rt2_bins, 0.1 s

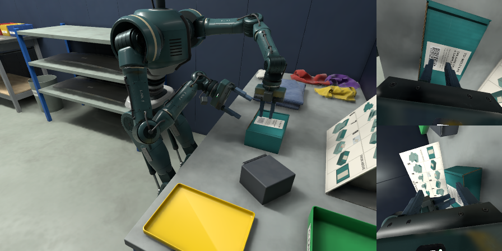R 430 -77 964, 93 -3 -37, -37 0 -93, 80. L 509 16 908, 1 1 -100, 100 -2 1, 28. Base. Camera 594 -869 1341, -39 77 -50, 89 45 0

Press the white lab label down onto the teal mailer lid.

0 128 126 129 128 128 128 70 128 128 124 128 128 128 190 128 128 128
